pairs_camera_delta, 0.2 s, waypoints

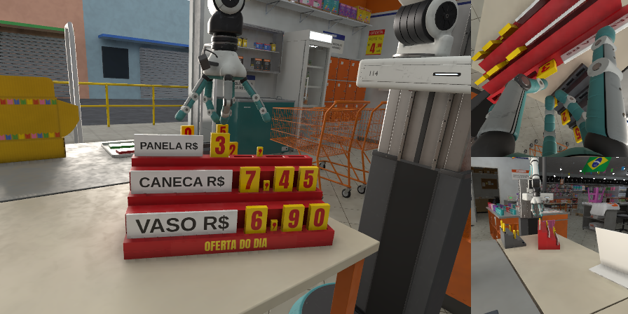R -32 -94 682, -4 97 24, -25 -25 94, 21, tips 0 -19 146, 102 -33 139, 11 14 146, -10 15 146, -100 -32 139. Base. Camera 338, 6 -96 -26

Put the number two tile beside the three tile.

position x=+4 y=-21 z=+42 rotation rx=+0.2 ry=-2.9 rz=-0.8 grip=+1 thumb thumb_x=+0 thumb_y=+0 thumb_z=+1 index index_x=+5 index_y=-2 index_z=-4 middle middle_x=+1 middle_y=+1 middle_z=+1 ring ring_x=+0 ring_y=+0 ring_z=+0 little little_x=-11 little_y=-4 little_z=-9 | base forward=+0 left=+0 turn_left=+0.0
